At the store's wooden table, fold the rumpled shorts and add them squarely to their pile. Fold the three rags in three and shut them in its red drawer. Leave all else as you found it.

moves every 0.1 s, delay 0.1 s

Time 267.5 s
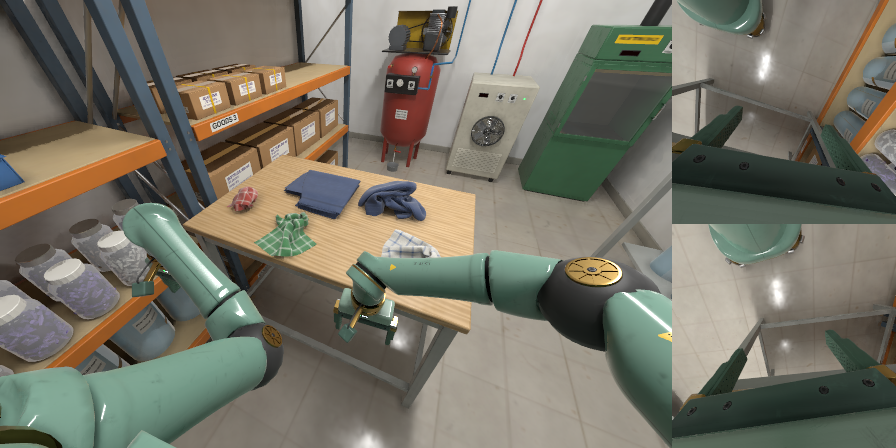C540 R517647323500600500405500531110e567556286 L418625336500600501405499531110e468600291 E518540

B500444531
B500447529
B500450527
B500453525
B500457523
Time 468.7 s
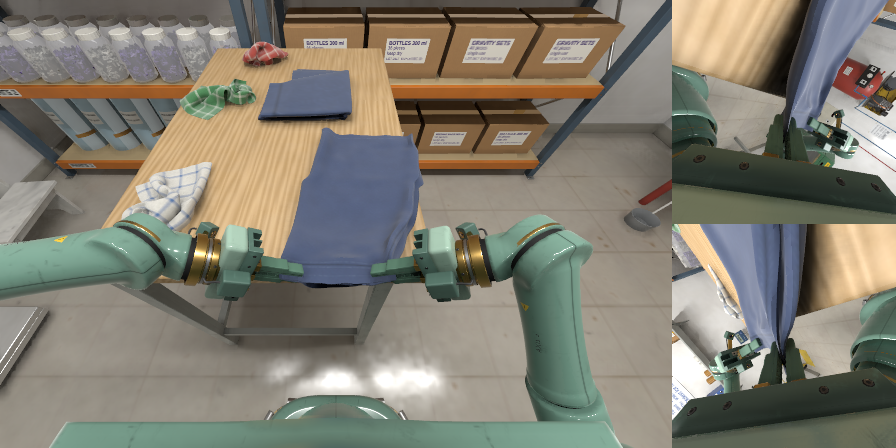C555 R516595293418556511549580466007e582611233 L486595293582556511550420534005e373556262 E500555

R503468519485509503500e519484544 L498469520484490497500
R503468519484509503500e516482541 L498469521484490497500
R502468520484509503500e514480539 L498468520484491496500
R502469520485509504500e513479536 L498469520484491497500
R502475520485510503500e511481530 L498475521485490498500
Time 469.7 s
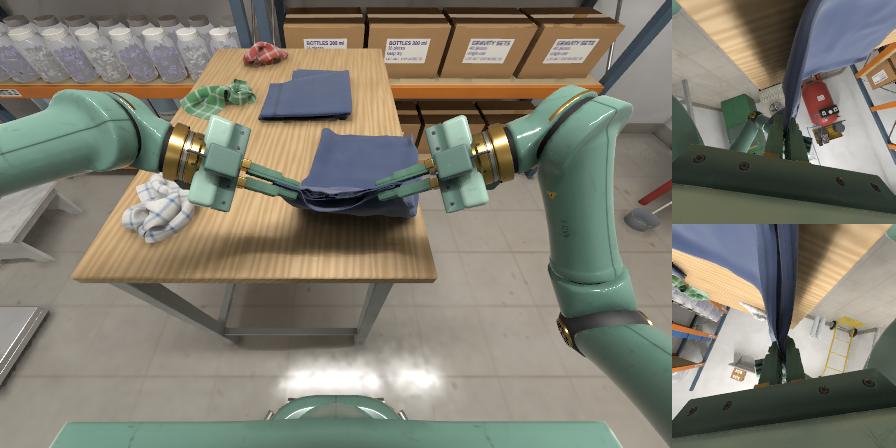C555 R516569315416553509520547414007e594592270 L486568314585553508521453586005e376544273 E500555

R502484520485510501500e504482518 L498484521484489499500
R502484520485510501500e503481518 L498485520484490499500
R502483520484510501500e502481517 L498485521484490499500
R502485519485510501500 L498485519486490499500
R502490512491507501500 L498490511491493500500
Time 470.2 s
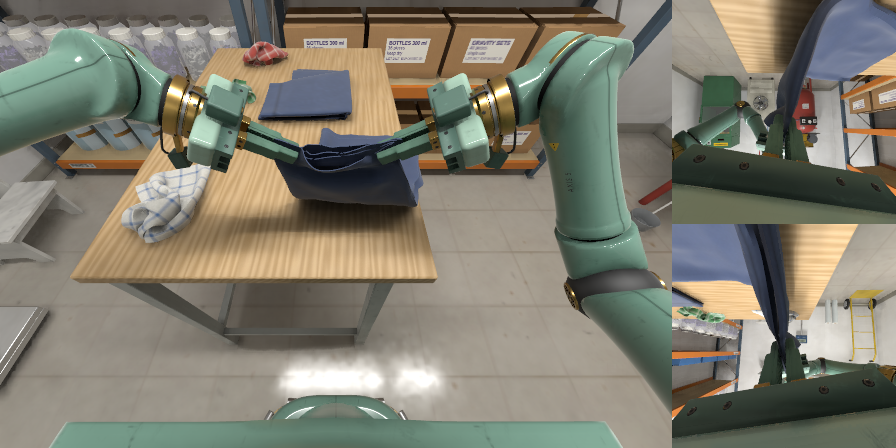C555 R516560326415553508503519402007e595583280 L486560326585553508503480598005e380540279 E500555

L498496504
hold
hold
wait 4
B502500500
B505500500
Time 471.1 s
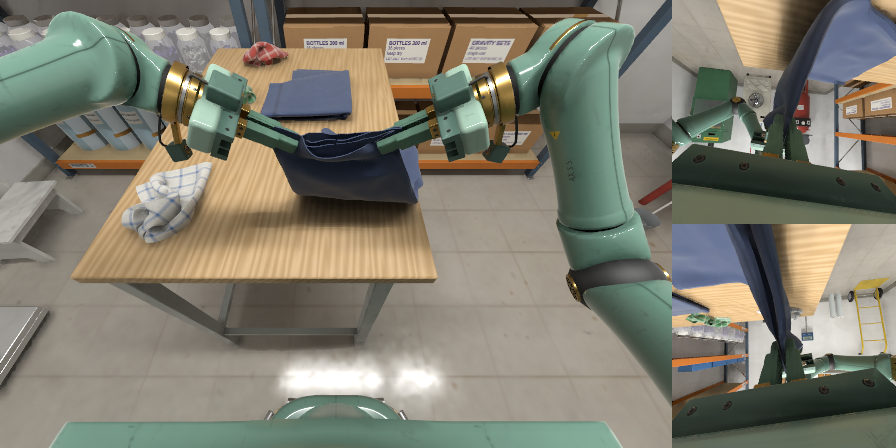C555 R516559328415552509498515401007e595580282 L486559328585553508499485599005e381538280 E500555

B508500500
B511500500
B514500500
B517500500
B519500500
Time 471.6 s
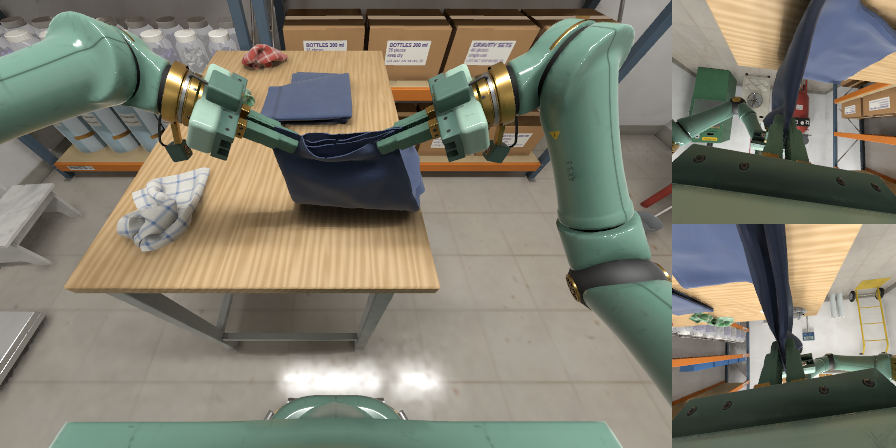C555 R516559328415552509498515401007e595581282 L486559328585553508499485599005e381538280 E500555

B520500500
B522499500
B522499500
B522500500
B522500500
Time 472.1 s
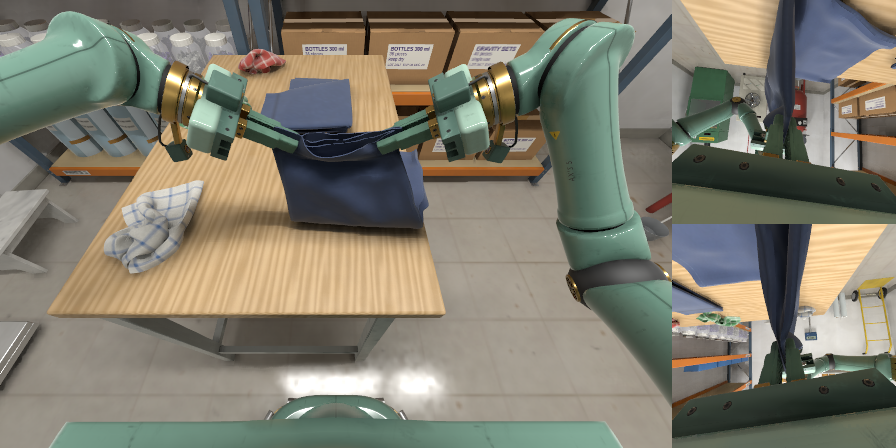C555 R516559328415552509498514401007e595580281 L485559328585553508499485599005e381538279 E500555

B520500500
B518500500
B517500500
B514500500
B511500500
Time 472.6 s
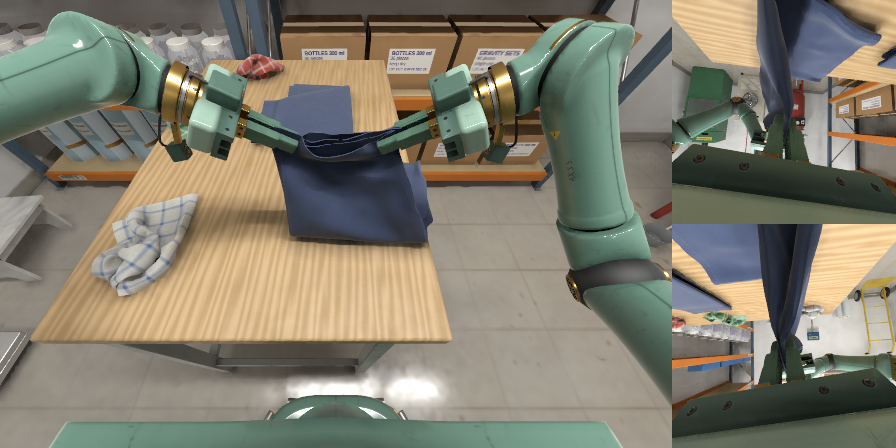C555 R516559328415552509499514401007e595580281 L486559328585553508499485599005e381538279 E500555

B508500500
B504500500
hold
hold
hold
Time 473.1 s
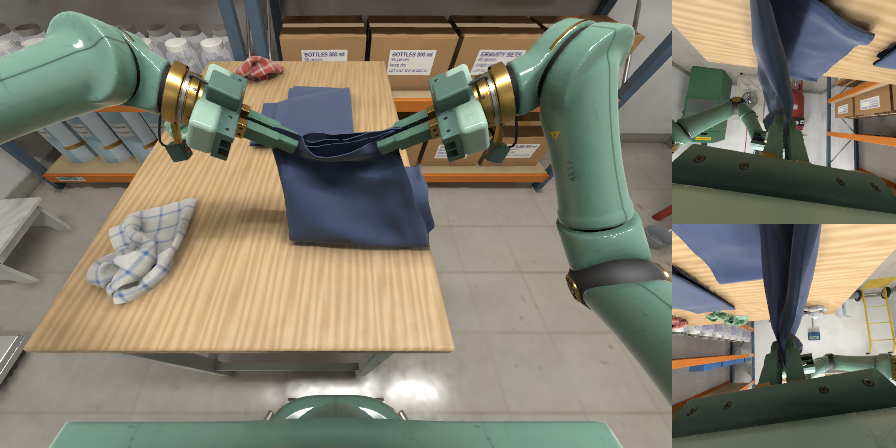C555 R516559328415552509499514401007e595580282 L486559328585553508499485599005e381538280 E500555

hold
R500499499500500500500 L500499499500500500500
R500499499 L500499499
hold
hold
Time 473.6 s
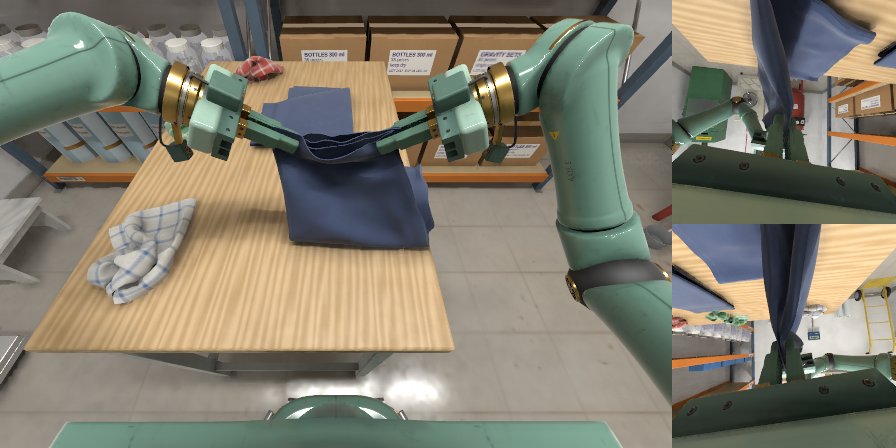C555 R516559328415552509499514401007e595581282 L486559328585552508500485599005e381538280 E500555

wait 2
R501502507495504501500 L500502507494495499500
R502504515489509501500 L500504515489491499500
R503505518487510501500 L500506518487490499500
R503505518487510502500 L501505518487489498500
R502505517487511502500 L500505518487489498500
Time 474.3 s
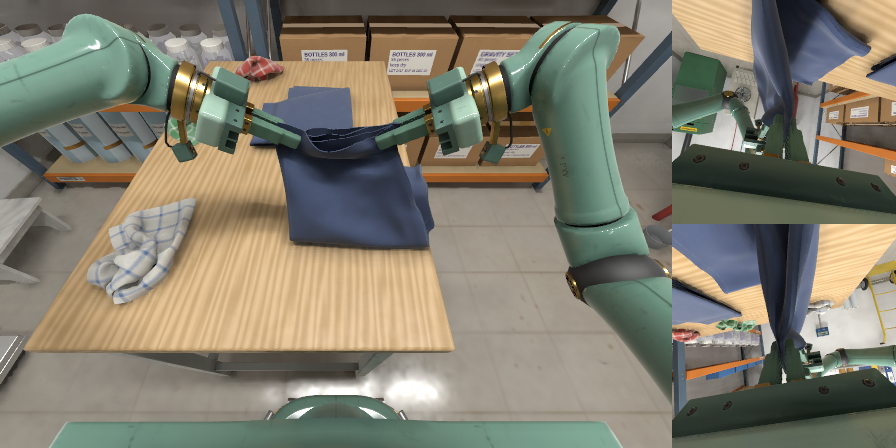C555 R516561334415552511487499401007e594579283 L486561334585552510488501599005e384538283 E500555

R503505517488511502500 L500505518487489499500
R503505518488511502500 L500506518487489499500
R503505518487511502500e495497505 L500505518487489499500
R503504518487511501500e495497505 L500505518487489498500
R503504518487511501500 L500506518487489498500
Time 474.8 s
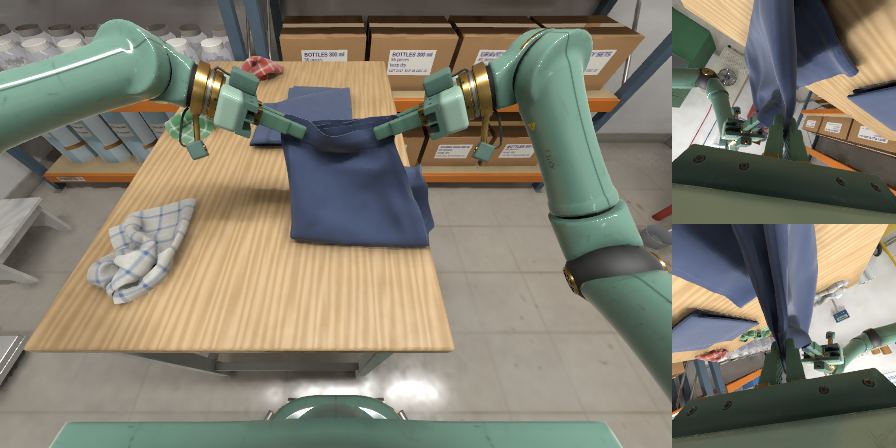C555 R517564343416552514470477407007e593578285 L487564343584552514471523593005e387538286 E500555

R503505518487511502500 L499506518487489499500
R503506518488510502500 L499506518487489499500
R503509518488510502500 L500510518488489499500e509496507
R503513518488511502500 L500514518488489498500
R503516518488511502500 L499516518488489498500
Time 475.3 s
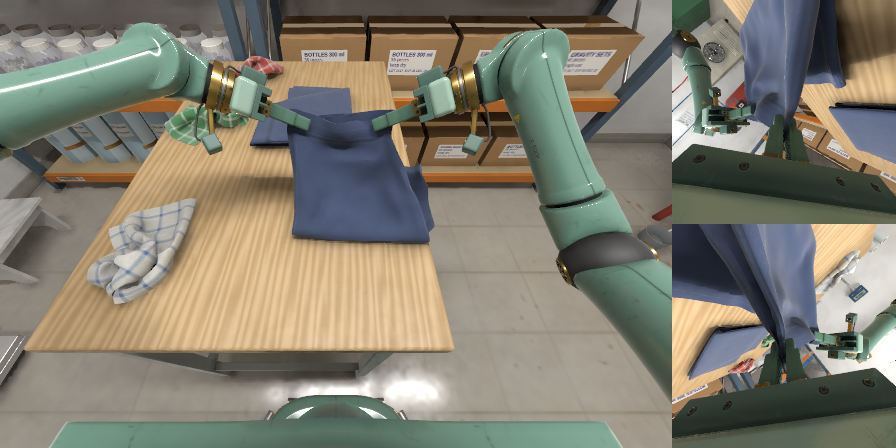C555 R518568353417553517455455423007e591576288 L488568353583553517455545577005e393537290 E500555

R502516518488510502500 L499518518488490498500
R503516518488510502500 L499517518488490498500
R503516518488511502500 L499517518487489498500
R503516518488511503500 L499517518487489498500e513511507
R503516518488510503500 L499517518488490498500e513515506
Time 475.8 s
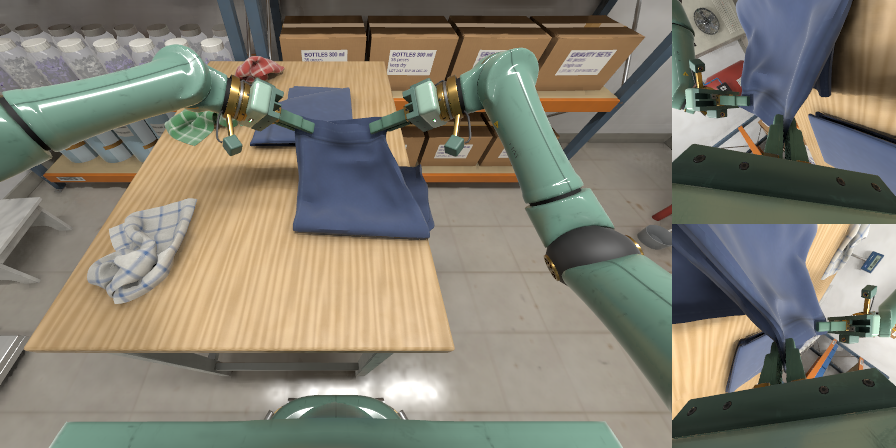C555 R519578364418554521445435448007e586576290 L488578364582553520445565553005e401543295 E500555

R503516518488510502500 L499517518488489498500e514515506
R503517518489511502500 L499518518488489498500e515515505
R503518516489511502500 L499519516489489498500e515515505
R504521515490511502500 L499522514489489498500
R503522515490511502500 L499523515490489498500
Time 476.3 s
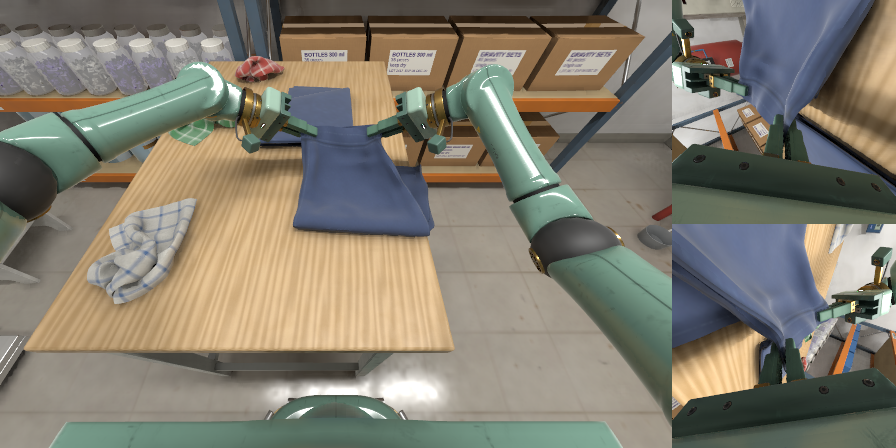C555 R519588373419554524441424474007e581575292 L489588373581554523441576527005e409551298 E500555

R503523514490510502500 L499523515490489498500
R503522514490511502500 L499523514490489498500e518514503
R503521513491511501500 L499522513490490498500e518513502
R503517509493508501500 L499518508493492499500e514510502
R502513504495505501500 L498514504495495499500e508509500
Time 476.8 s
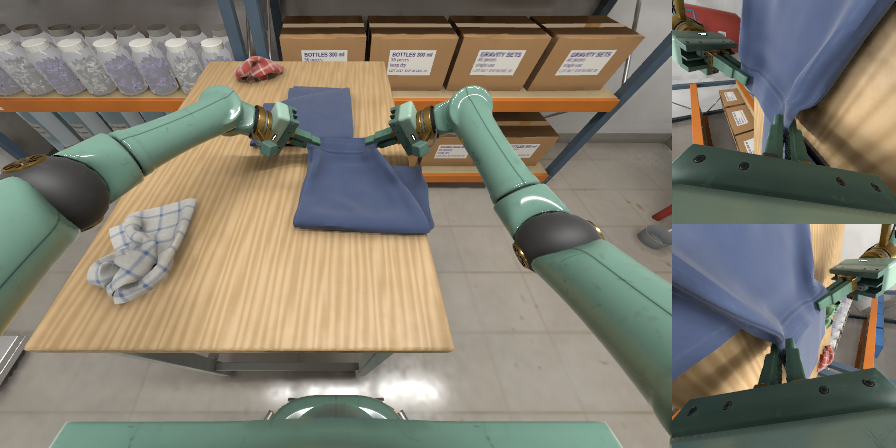C555 R520599380422555528442419497007e576575294 L490599380579555527442581504005e418556300 E500555

R502511501497503501500 L498512501496496499500e506508499
R502512501497503500500 L498512501496497500500e506508498
R502506501 L498507501498498500500e502504499
Le499501499
hold
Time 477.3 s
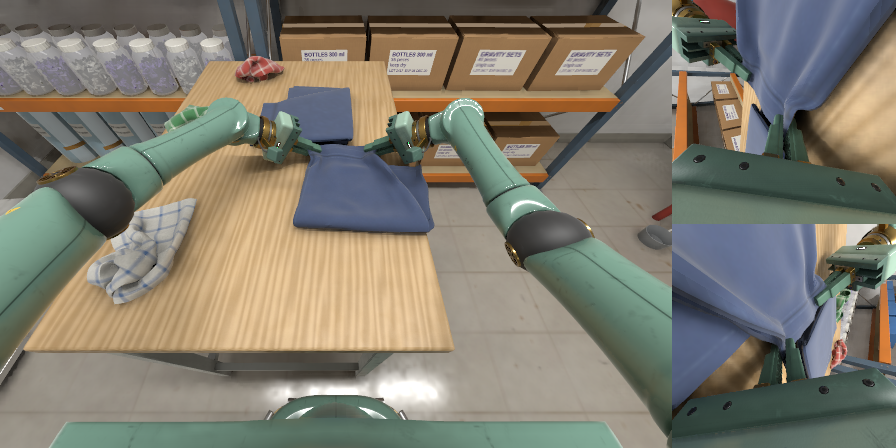C555 R520605382422556528443418506007e574575294 L490605382578556527443582495005e421560300 E500555

hold
hold
R500498500500501500504 L499498500499499500515
R499496500500501500515 L501496500500499500517
R497495500 L503496500
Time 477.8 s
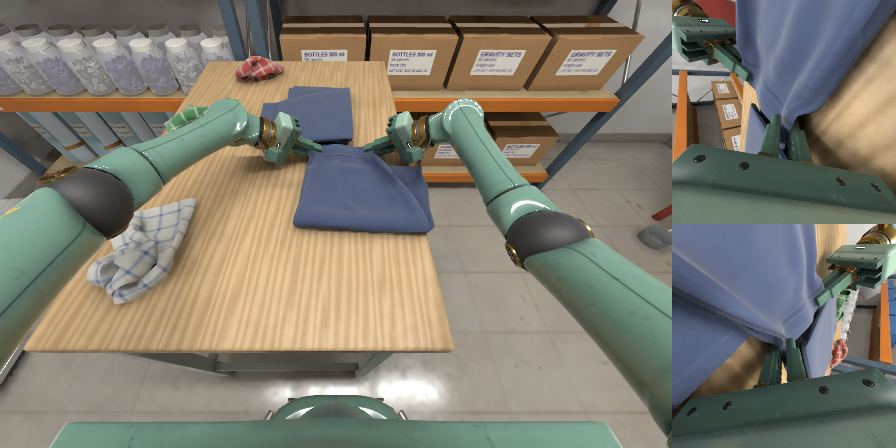C555 R520605382422556529443418506011e574575294 L490605382578556528444582494020e421560300 E500555

R497496500 L502496500
R504496497 L495496498
R513496495500499500504 L488497496500500500504
R517496495 L484497495
R517496495500500500500 L484497495
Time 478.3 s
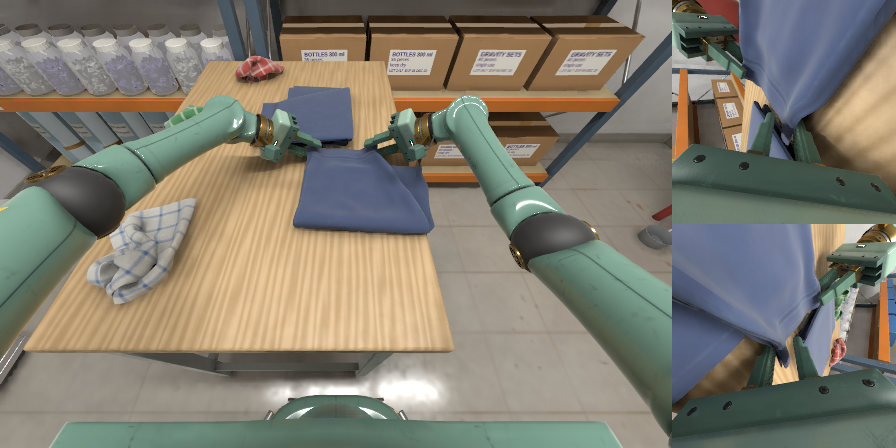C555 R522603381422556528443418506026e576575294 L488604381578556528443582494026e418560299 E500555

R517496495 L484497494
R517495494501500499506 L484495494501501501506
R515490491506498495500 L486490491505502506500
R513485487510495491504 L489484487509504510504
R513482484511495488500 L491481485511505512500
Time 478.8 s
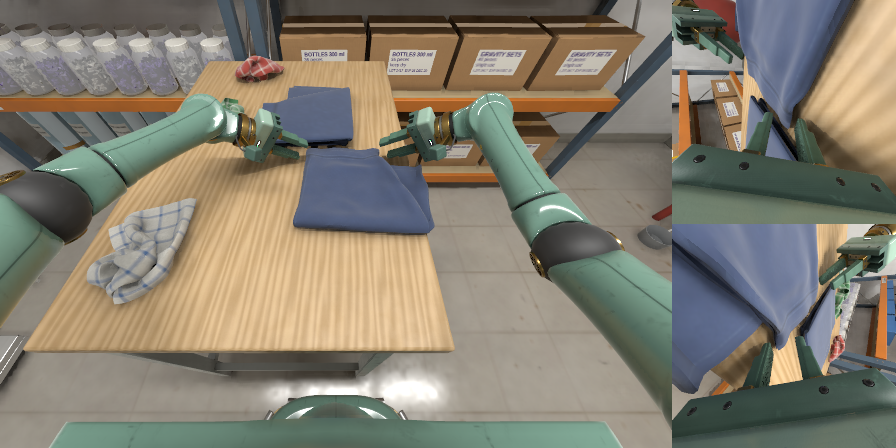C555 R531600378424557530440420502032e584577290 L479601378576558529440580498032e409558296 E500555

R512481484512495488504 L491480485512505512504
R512483485512494488500 L491481485512506512500
R511484486511495489500 L491482486511505511500
R506490491506497493500 L495489491506503507500
R502496496
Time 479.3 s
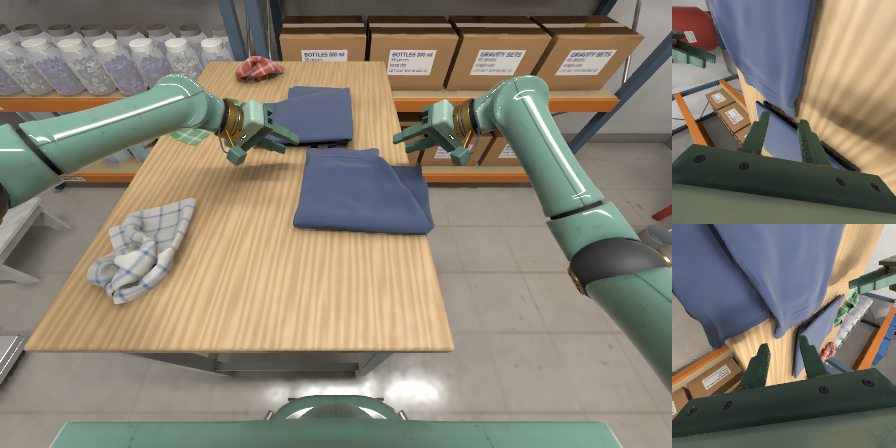C555 R538591370435566537425437480040e596578284 L474591370565566537425563520040e396547291 E500555

R500499500 L500499500500501500500
L500499500
hold
hold
hold
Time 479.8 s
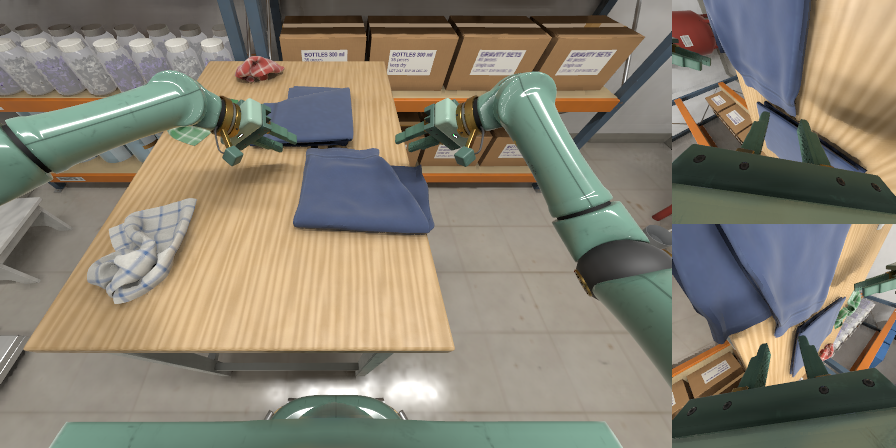C555 R538590369436567537424439478040e596577284 L473590369565567537424561523040e395547291 E500555

R500499493504496494500 L502498493504504505500e498491500
R500498485507493489503 L504497485507508511503
R500497482508492487500 L504497482508509513500
R500497483508492487505 L504498483508509513500
R500497484508492487500 L504497484508509513500
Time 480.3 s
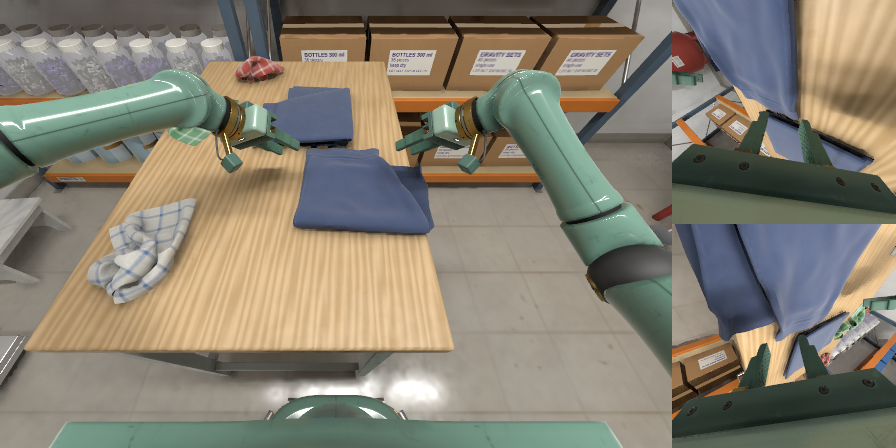C555 R538590363443573538418455465044e599577282 L475590364558573537419546537043e394542291 E500555

R500497483507492487500 L504497483508510513504
R500497483507492487500 L504497483508510512500
R500497484508492487503e505500497 L504497483508509512500
R500497484508492488500e504500497 L504497483509509513500
R500497483507492488500 L504496484509510513503
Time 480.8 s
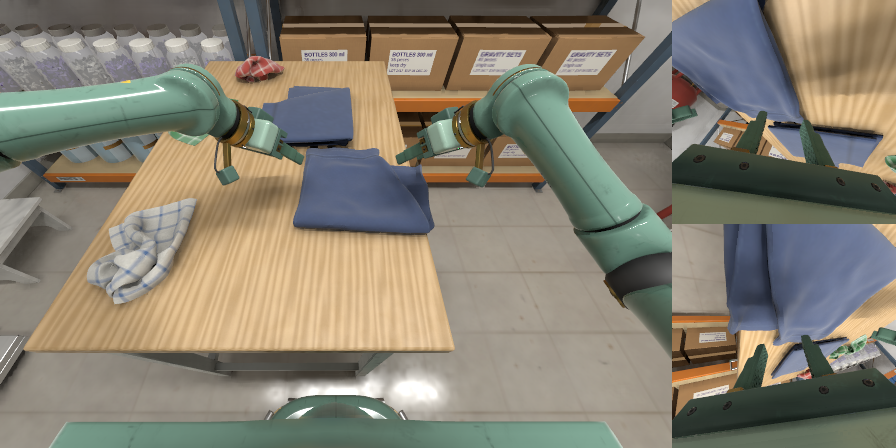C555 R538588354456579542417482448048e603575280 L477588354547579540420518557047e393537291 E500555

R500497483507492487500 L504496484508510512500
R500497484507492487504 L505497483507509512500
R499497484507492487500 L505497484508509513500
R500497484507492487500 L505498484508510513503
R499500484505491488500 L505500485505510512500
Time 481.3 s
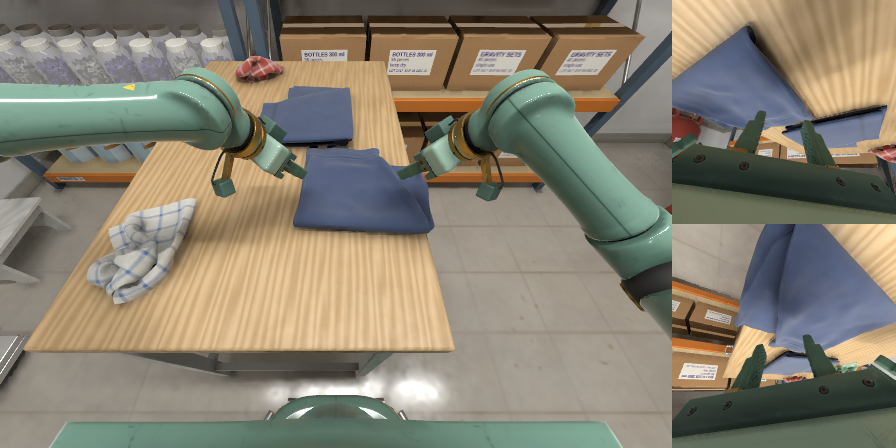C555 R538587345469582548425510435052e606574279 L479587346535582546431489571053e394532292 E500555

R498504485502490488500 L506504486503510511500
R499506486501490488500 L507506487502511511500
R499506486501490489500 L507506487502511512500
R499507485501489489500 L508506486502511512500
R499507485501489488503 L508506486502511511500
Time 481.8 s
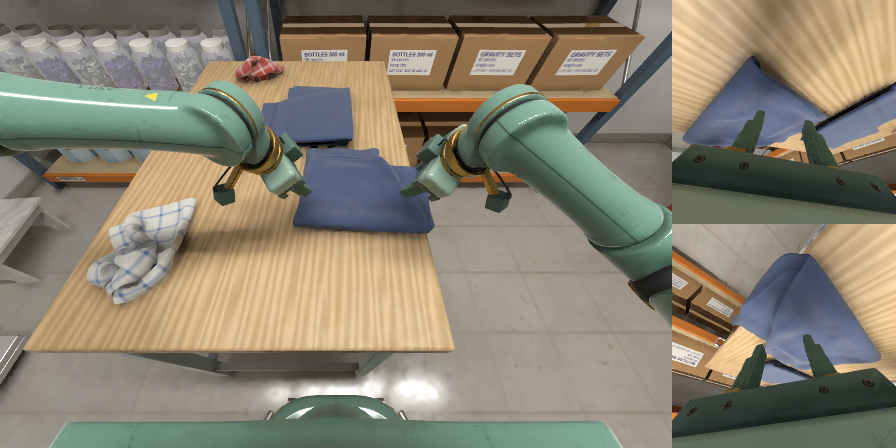C555 R538590337480586547445530422052e607571279 L483590338525586545453470583053e401528296 E500555

R499506486501490488500 L507506486503511511500
R498505486501490489500 L507506486503511511503
R498506485501489489500 L507506487502510512500
R498506485501489489500e496501502 L507506487502510512500e519490507
R499506486501490488500e496501503 L507505487502511511500
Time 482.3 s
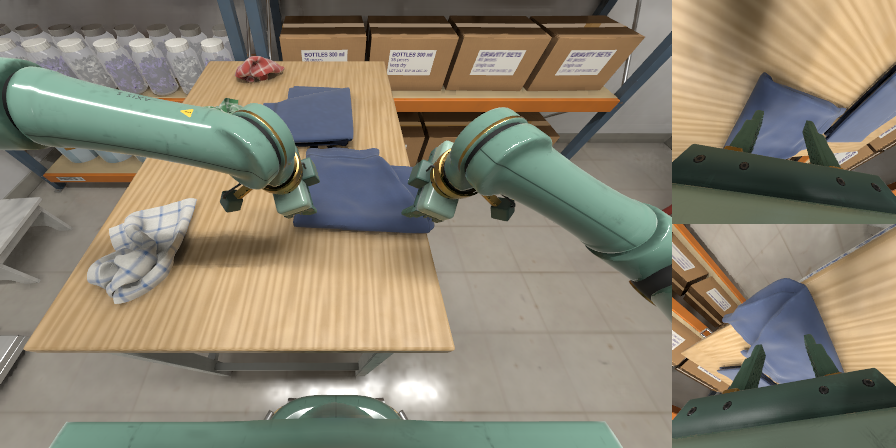C555 R537594329489588546470541414055e606571281 L487594331515588545479458588056e410525300 E500555

R499506486501490488500 L507505487502511511500
R498505486501489488500 L507506487502511512500
R499505487501490489500 L506505488502510511500
R499503491501494494500 L504502492502506506500
hold
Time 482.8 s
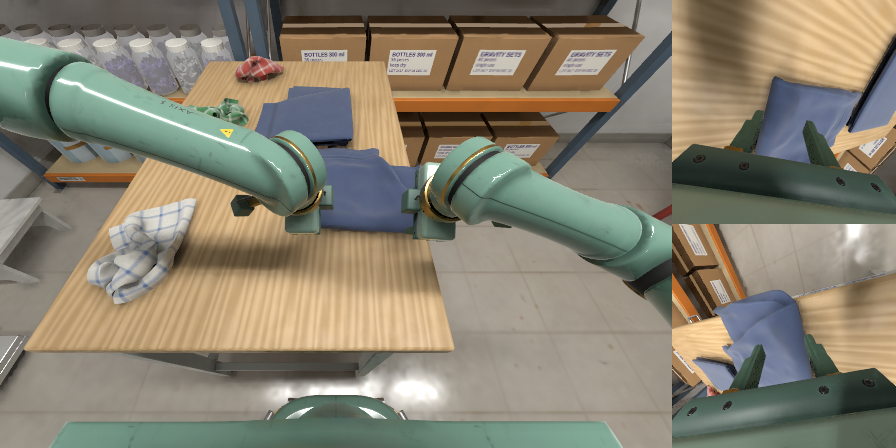C555 R536596323498588547494547412055e605570282 L490596325507588546503453588056e418522302 E500555

hold
L500500500
hold
hold
R500506501 L500506501
R500512502500500500503 L500512503
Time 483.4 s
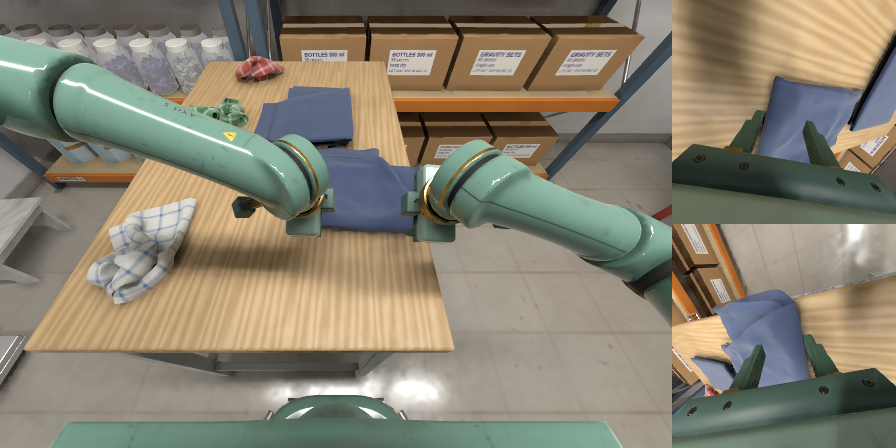C555 R536598323498588547494547412055e605571282 L490598325507588547504453588056e419523303 E500555

R500514502 L500513503
R501513502 L500513503500500500503
R500513502 L500513503
R500512503500500500489 L500512503500500500491
R500508502 L499508502
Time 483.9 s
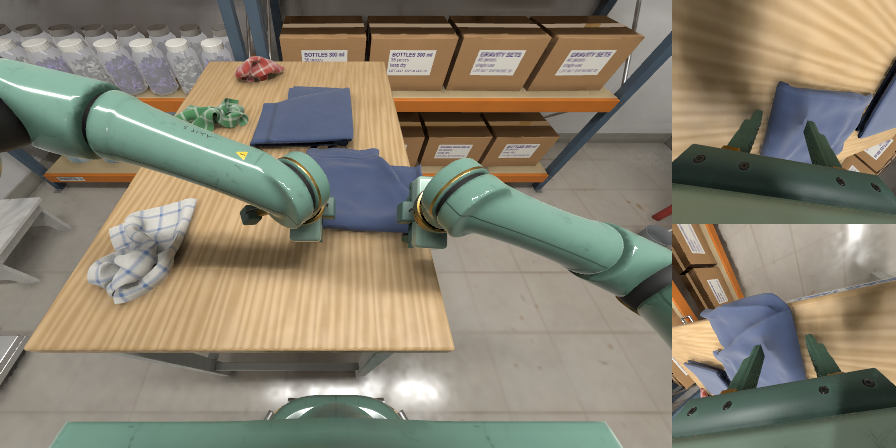C555 R536605324498588547494547412057e604575279 L490605327507588546504453588058e420528303 E500555

R500504500500500500489 L499504501500500500490
R500502499 L500503500
R499502500500500500490 L500502500500500500490
R499502501 L500502500
R500502500500500500490 L499502500500500500490
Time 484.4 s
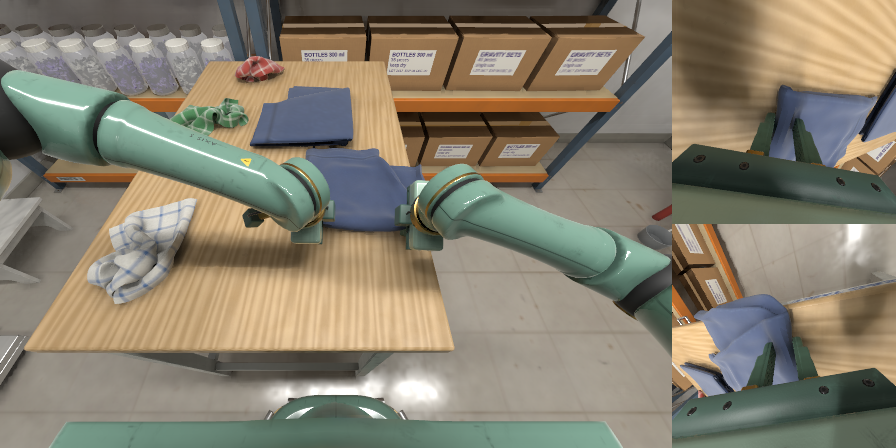C555 R536607325498588547494547412026e604577278 L490607327507588546504453588027e420530304 E500555

R500502500500500500490 L499502500500500500490
R500502500500500500497 L500502500500500500497
hold
hold
R500501500500500500492 L500501500500500500494
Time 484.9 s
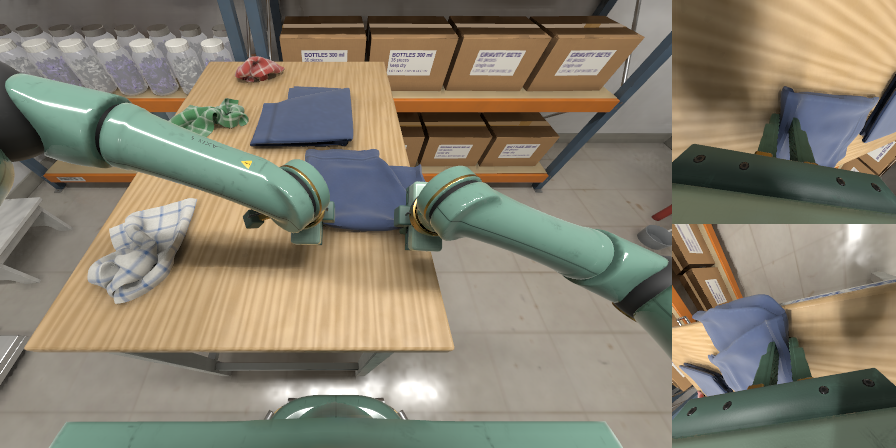C555 R536608325498588547494547412016e604577278 L490608328507588546504453588015e420531304 E500555

hold
R500500500
R500500500500500500495 L499501500500500500494
R500500500500500500495 L499501500500500500494
L500502500499500500495
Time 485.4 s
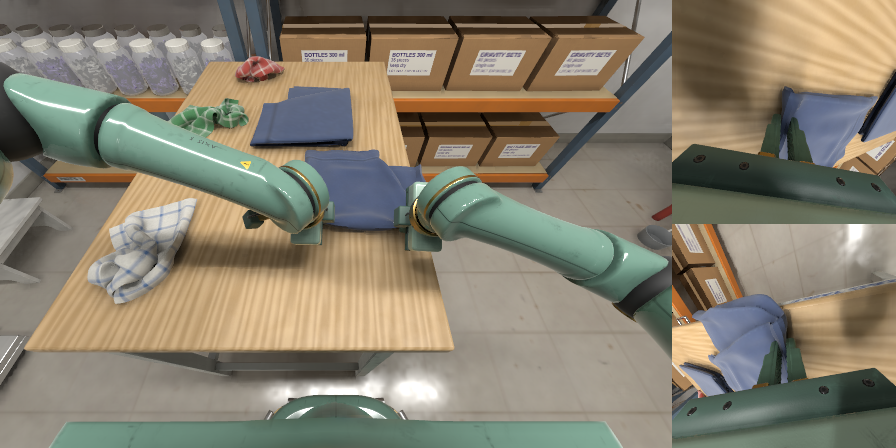C555 R536608325498588547494547412009e604577278 L490607328507588547504452588011e420531304 E500555

L500502500499500500495
L500501500500500501495
hold
L499502500499500500500
L499502500
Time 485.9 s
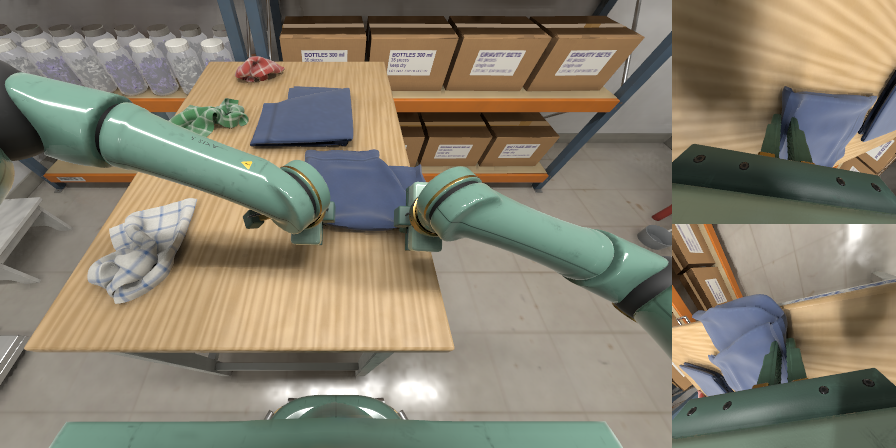C555 R536608325498588547494547412009e604577278 L490607328507588547504452588011e420531304 E500555

hold
hold
R500491501 L500492501
R500481503499500500500 L499482502498500501500
R499476504498500500500e496488513 L499478503
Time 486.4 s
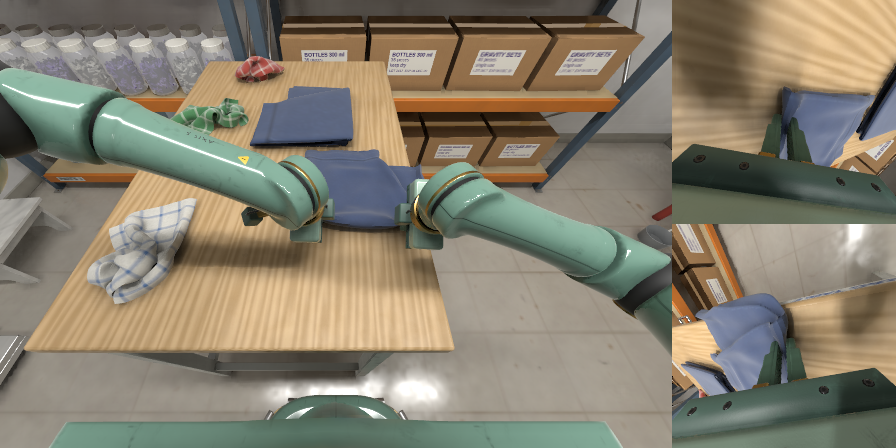C555 R536605325498588547494547412009e604576279 L490605328507588546504453588010e419530303 E500555

R499476503498500500500e496486513 L500477503498500500500
R499477503498500499500e497483513 L500476502498500500500
R500476503e498481512 L499475503
R499473506498500500500e498479513 L499473507498500500500
R499470511498500500500e496477514 L499470510497499500500
